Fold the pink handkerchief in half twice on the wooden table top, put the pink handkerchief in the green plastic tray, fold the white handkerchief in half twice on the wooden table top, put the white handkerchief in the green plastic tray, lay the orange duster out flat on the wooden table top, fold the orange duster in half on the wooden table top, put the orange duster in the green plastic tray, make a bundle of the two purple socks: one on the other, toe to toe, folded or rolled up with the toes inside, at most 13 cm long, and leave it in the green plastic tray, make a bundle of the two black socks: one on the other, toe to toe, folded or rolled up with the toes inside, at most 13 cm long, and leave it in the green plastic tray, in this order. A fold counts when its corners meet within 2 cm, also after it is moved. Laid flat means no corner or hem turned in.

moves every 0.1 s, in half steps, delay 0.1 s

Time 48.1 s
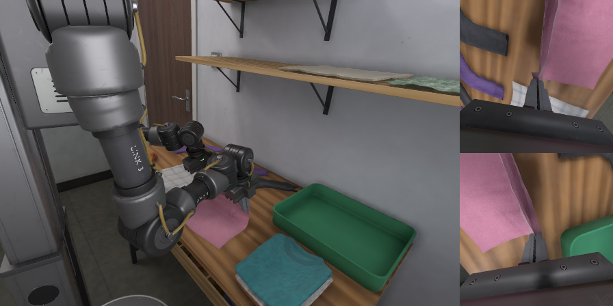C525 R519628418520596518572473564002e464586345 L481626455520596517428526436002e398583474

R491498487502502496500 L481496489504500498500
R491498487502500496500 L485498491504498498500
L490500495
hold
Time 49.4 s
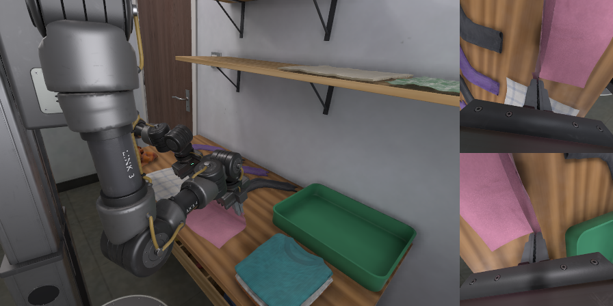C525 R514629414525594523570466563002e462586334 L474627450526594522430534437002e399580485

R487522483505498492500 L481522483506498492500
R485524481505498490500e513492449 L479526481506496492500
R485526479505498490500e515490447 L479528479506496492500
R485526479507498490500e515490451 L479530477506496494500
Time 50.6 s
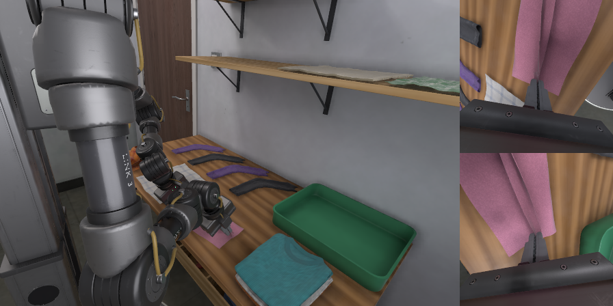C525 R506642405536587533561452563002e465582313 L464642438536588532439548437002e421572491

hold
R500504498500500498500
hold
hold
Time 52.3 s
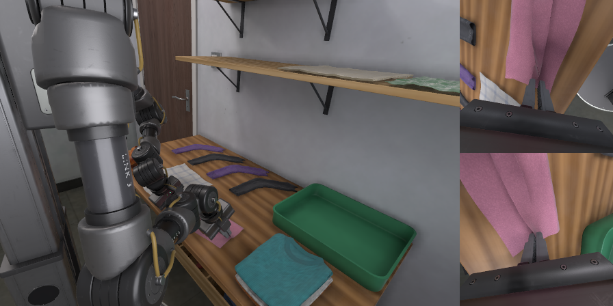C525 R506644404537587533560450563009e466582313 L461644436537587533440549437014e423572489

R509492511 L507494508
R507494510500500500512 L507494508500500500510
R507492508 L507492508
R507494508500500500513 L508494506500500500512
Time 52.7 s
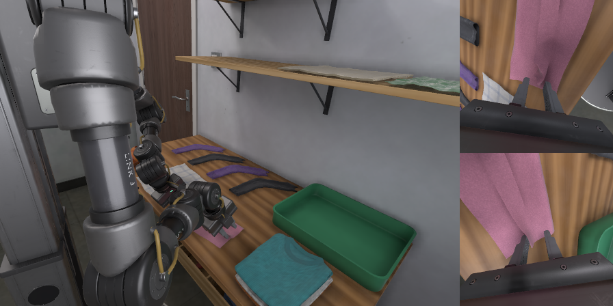C525 R508642406537587533560450563037e467582314 L463643437537587533440549437033e423571490

R507492508 L506494506
R506494506500500500507 L506494504502500500505
R504494502
R500496500 L502496500
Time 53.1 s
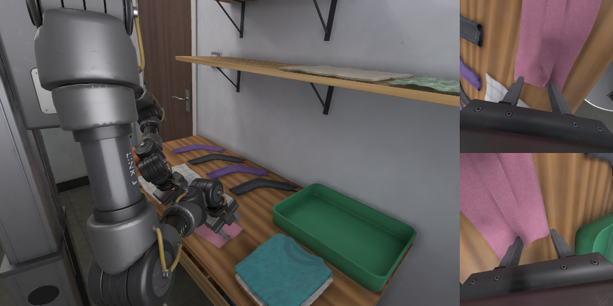C525 R509641408537587533560450563056e467583316 L464641439537587533440549438050e422571491

R496496496 L496496498
R491498491 L492496494
R485498487 L489498489
R481498483 L487498487
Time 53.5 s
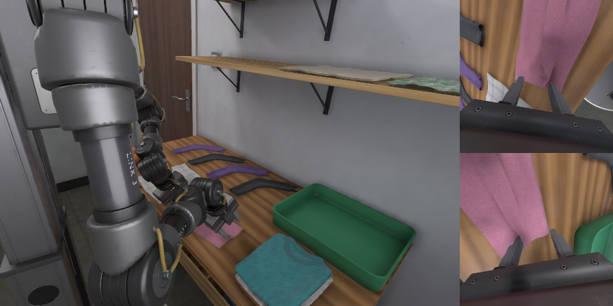C525 R508640407537587533560450563056e467582314 L463641438537587533440550438050e423571491

R479498481 L483498485
R477498479 L483498485
R477498481 L483498485
R477498481 L483498487
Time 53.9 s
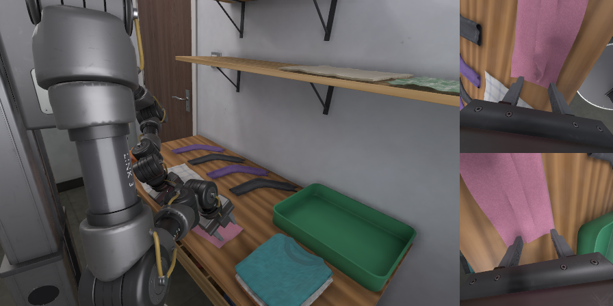C525 R504640404537587533560450563056e467581311 L461640435537587533440550438050e424571490

R481496485 L485496487
R485494487 L487494489
R487494487 L489492489
R489492489 L489490491
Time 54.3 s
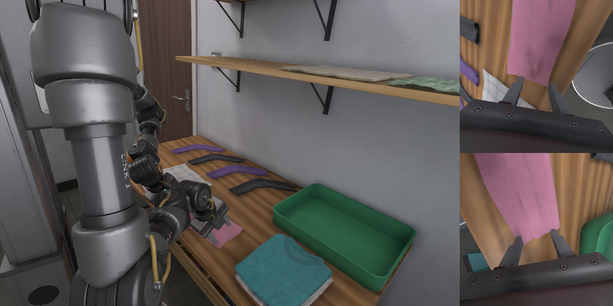C525 R500639400537587533560450563056e466580307 L457639433537587533440550438050e425571488

R491488489 L490488493
R493486492 L490488495
R493486492 L490488495
R493486492 L490486495
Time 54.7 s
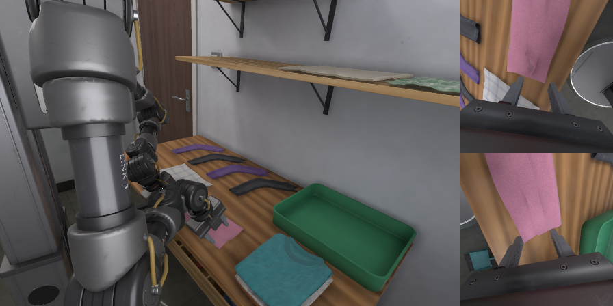C525 R498637398537587533560450563056e466580305 L456637431537587533440550438050e426571488

R495488492 L492486497
R495488492 L494486498
R494488494 L494488498e512494501
R496488494 L494488498e512494499
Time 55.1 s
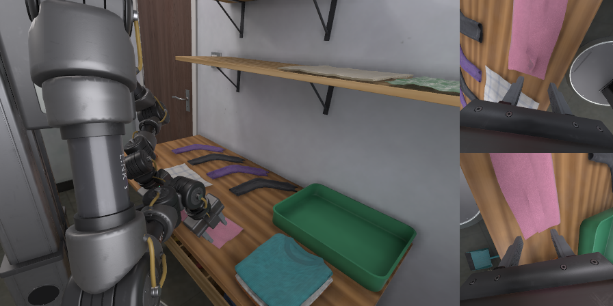C525 R497634396537587533560450563056e466579304 L454634431537587533440550438050e427570488

R498488496 L496488498e508496501
R498490496 L496490498e502498500
R496490496 L496490498e502498500
R496490496 L496492498e502498500
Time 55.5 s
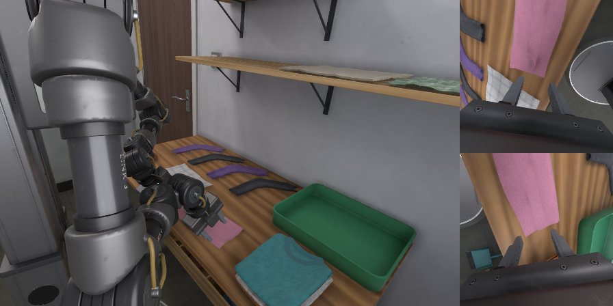C525 R496632395537587533560450563056e466579303 L453632430537587533440550438050e428570488

L496494498e502500502
Le500500502
hold
hold
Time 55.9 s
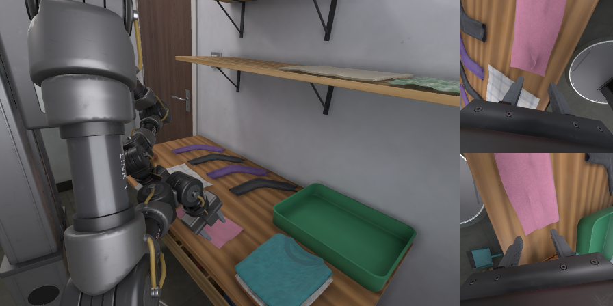C525 R496631394537587533560450563056e466579303 L452631430537587533440550438050e429570487

hold
R504500506496500504500 L508500505496500504503
R507500510492500507504 L517502509492500507506
R511500515489500511500 L527502512487500511500
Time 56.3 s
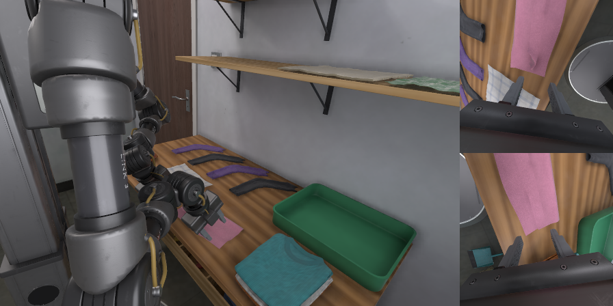C525 R497631395536588532561452563056e466579304 L453631430536588532439548437050e428570488

R511504515487500515508 L529504514487500513508
R513508515485500517500 L533506514485500517500
R515510515483500519504 L535508514483500519506
R515514515481500523500 L535512514481500521500
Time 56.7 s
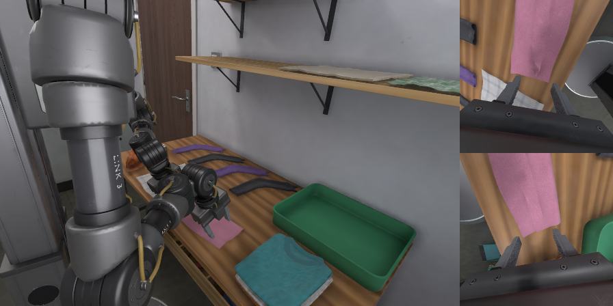C525 R499632398526594523565465567068e460582311 L460632433525594523434534433067e413575489

R515518517478500525500 L535516516481500523500
R515524517478500525500 L533522514479500523500
R517528513479500523500 L527528510481500523500
R513534509481502521500 L520534503483500519500
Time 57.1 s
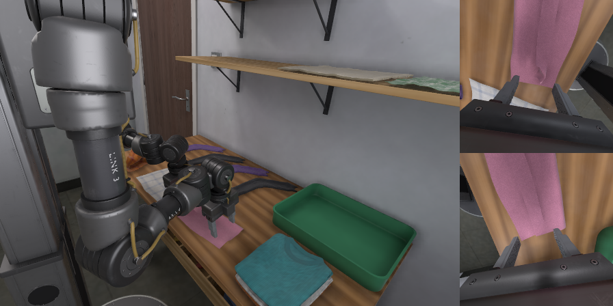C525 R502636402510599509569487571068e454586330 L466636436510599508430513429068e394584470

R508536506485502517500 L512536501485500517503
R502532504491500509500 L506534500
R500526502 L500530500
R500522498 L500524500
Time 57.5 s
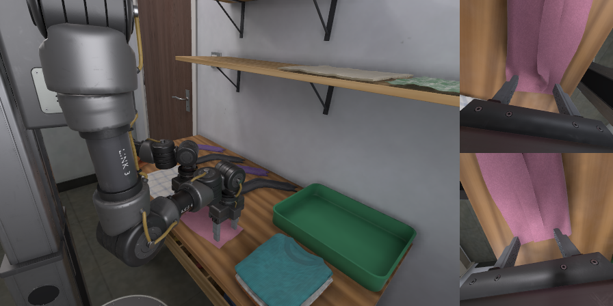C525 R504643403500600500570500571068e457586341 L468643436500600500430499429071e393586453

R500520498500500500500 L500520498
L502512498
hold
L500500500500500500497
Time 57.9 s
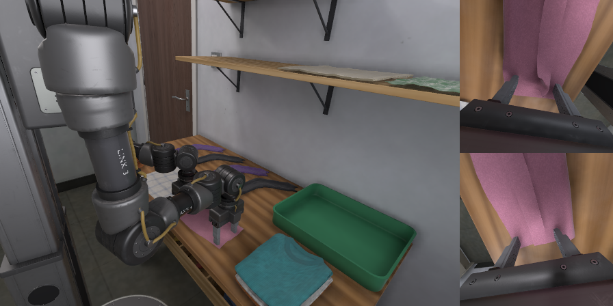C525 R504646403500600500570500572068e456586342 L468646436500600500430500429071e393586452

L500500500500500500496
L500500500500500500509
hold
hold
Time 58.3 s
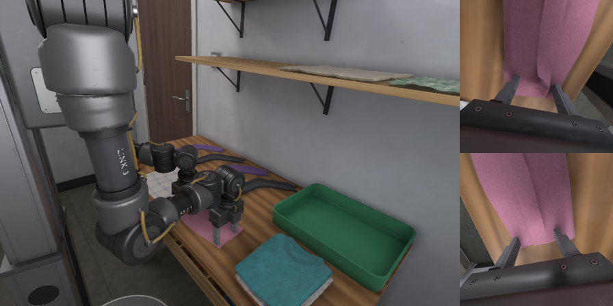C525 R504646403500600500570500572068e456586341 L468646436500600500430500429070e393586452

hold
R496500496 L496500496
R491500491 L491500491
R489500487 L487498489
R489500487 L487500489
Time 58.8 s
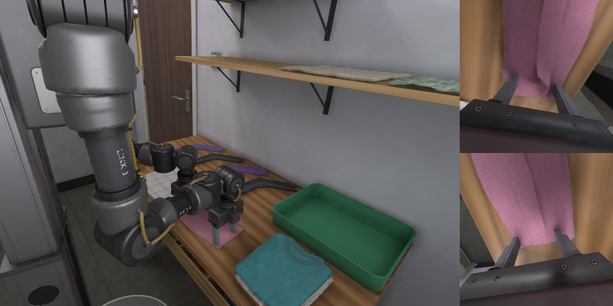C525 R503646402500600500570500571068e455586340 L468646436500600500430500429070e392586452

R489500487 L487500489
R489500487 L487500489
R489500487 L487500489
R489500487 L489500489
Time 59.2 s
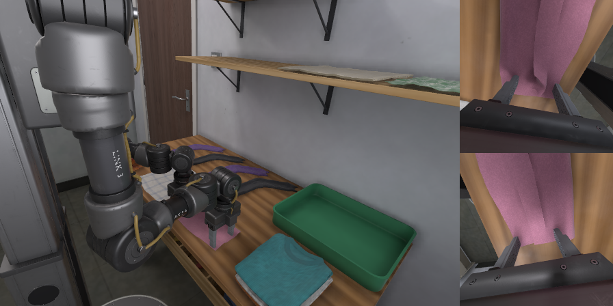C525 R501646399500600500570500571068e453586338 L465646433500600500430500429070e390586453

R487500489 L489500489
R487500489 L487500487
R487500489 L487500489
R489500489 L489500491
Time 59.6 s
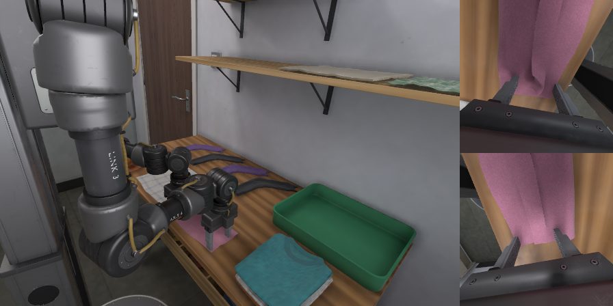C525 R498646397500600500570500572068e452586335 L462646431500600500430500429070e389586453

L492500494
hold
hold
R500500500
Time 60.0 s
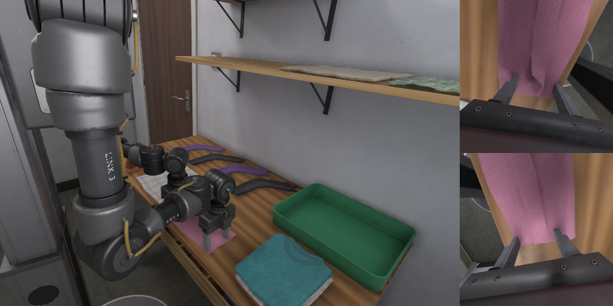C525 R497646396500600500570500571068e451586333 L461646430500600500430500429070e388586454

hold
R500498498 L500496500
R500494498 L500492500
R500492500 L500490500
R500490502 L500490500
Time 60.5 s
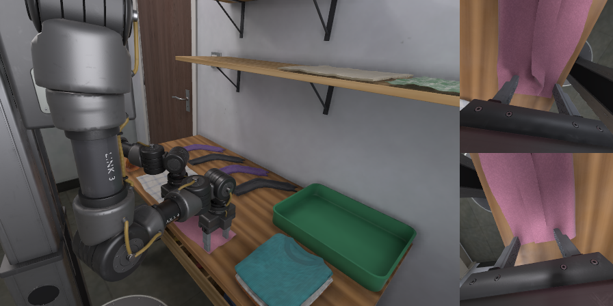C525 R497645395500600500570500571068e451586333 L461645430500600500430500429070e388586454

R500490500 L500488500
R500488500 L500486500
R500490500 L500486500
R500490502 L500488502
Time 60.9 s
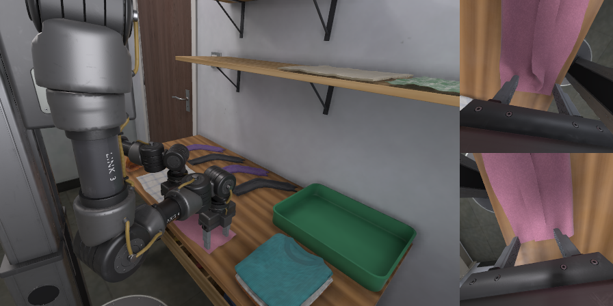C525 R497643395500600500570500571068e451586333 L461642430500600500430500429070e388586455

R502492502500500500493 L502492502500500500492
R504494504 L504494502
R507496508500500500486 L506496504498500502479
R513498513 L507498508
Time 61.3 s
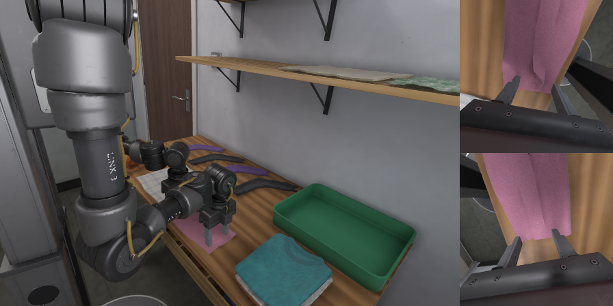C525 R497641396500600500570500571055e452586333 L461641430500600500430500429057e389586456

R517498517500500500487 L509500511500500502486
R519498519 L511500513500500500500
R517500519498500502488 L511498513500500500488
R515500517 L509500511
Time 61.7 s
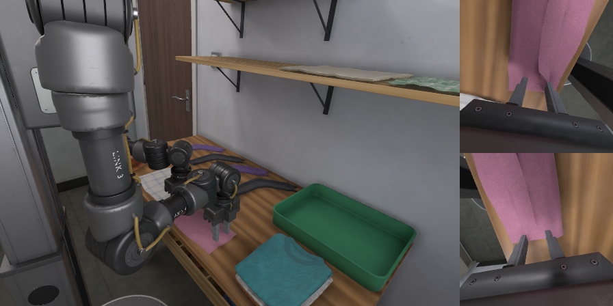C525 R500641399500600500570500571029e454586336 L463641432499600499430499429029e390586455

R509502511 L508502506
R504504504 L504506502
R500508500 L500510500
R500514500 L498514500
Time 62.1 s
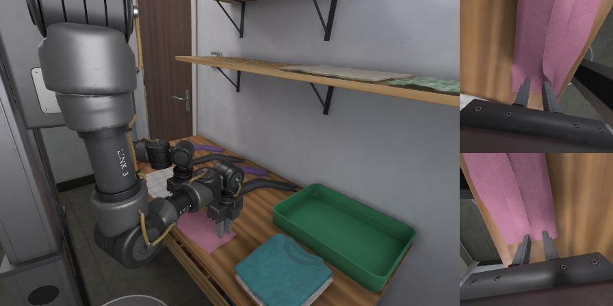C525 R502642401499600499570501571024e456586340 L465641434499600500430499429024e391586454

R500514500500500500497 L498516500
R500512500 L500516500
R500510500 L500514500
R500510500 L500510500
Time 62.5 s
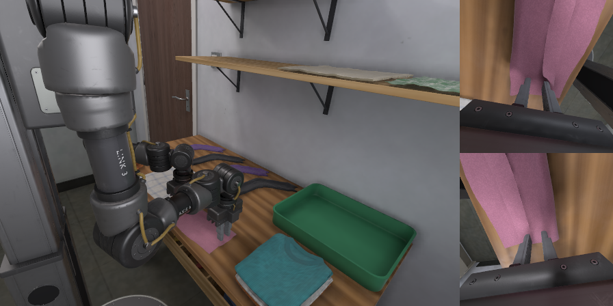C525 R502644401499600499570501572021e456586340 L464645434499600500430499429024e390586453

R500508500 L500508500
R500506500 L500508500
R500506500 L500506500500500500497
hold
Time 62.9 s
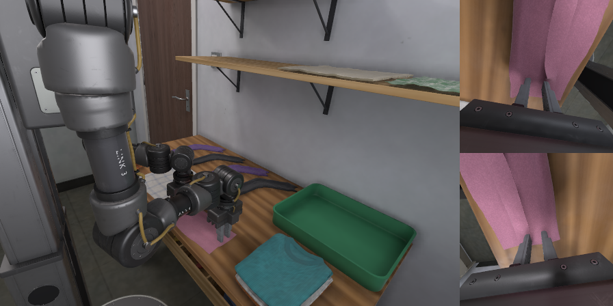C525 R502646401499600499570501571021e455586340 L464646433499600500430499429024e390586452

hold
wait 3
R498504498500500500505 L500504500500500500505
R496504498500500500509 L498504498500500500509
R496504496 L496504498
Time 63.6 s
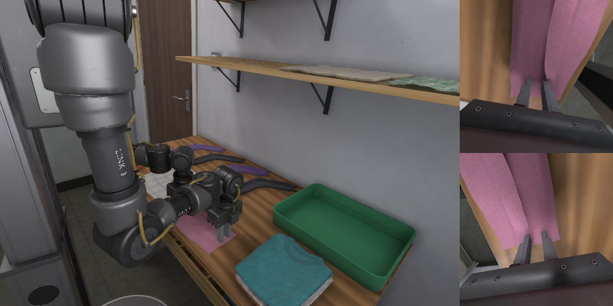C525 R502646401499600499570501571021e455586340 L464646433499600499430499429021e390586452

R496504496500500500505 L496504496500500500514
R496504496 L494504496
R494504494500500500504 L494504496500500500518
L494504496
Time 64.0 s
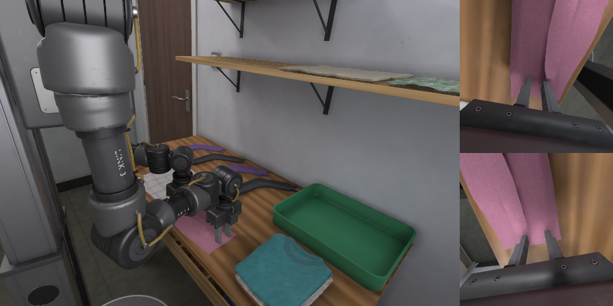C525 R501646401500600499570501571037e455586339 L464646433499600499430499429026e390586452

R494504494500500502505 L494504496500500500510
L494504496
R494504494500500500504 L494504496500500500505
R494504494 L494504496
